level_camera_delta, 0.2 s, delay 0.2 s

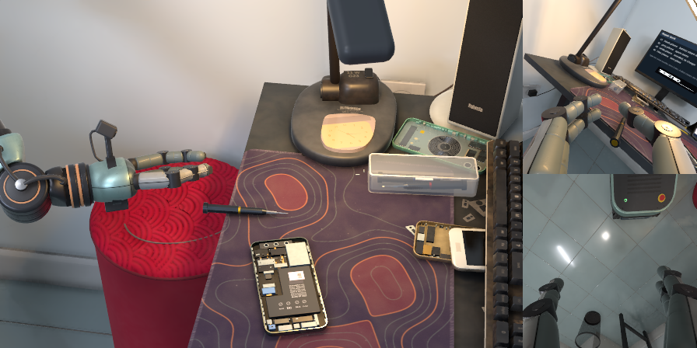R -698 762 354, 0 100 0, 81 0 58, 126, tips 0 -75 146, 12 74 147, -12 74 147. L -100 773 928, 97 4 25, 24 -46 -86, 24, tips 0 21 146, 12 -20 147, -12 -20 147. Camera 826, -1 65 76, 100 1 0

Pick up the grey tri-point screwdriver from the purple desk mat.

R500500500 L473540469551538500499
